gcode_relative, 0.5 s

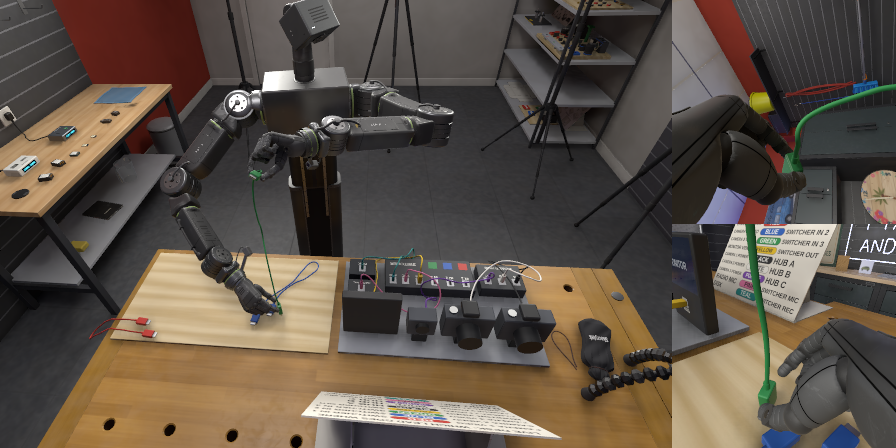R 586 -138 53, 0 66 -75, 94 25 21, 19, tips 13 17 104, 13 60 105, 5 37 62, -8 34 55, -18 32 50. L 574 -108 496, 85 -47 -25, 30 81 -50, 7, tips 13 -24 104, 13 -51 106, 6 -38 53, -9 -36 47, -18 -35 43. Base. Camera 1216 15 925, -73 4 -68, 8 100 -4

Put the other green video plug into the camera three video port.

T1 G91 G1 X-0.1 Y3.4 Z-3.5 A0.0 B0.0 C0.0 S7.2
T1 M100 (thumb) 0.2 6.1 0.1
T1 M100 (index) 1.2 -9.3 0.2
T2 G91 G1 X0.0 Y0.3 Z0.0 A0.0 B0.0 C0.0 S0.0
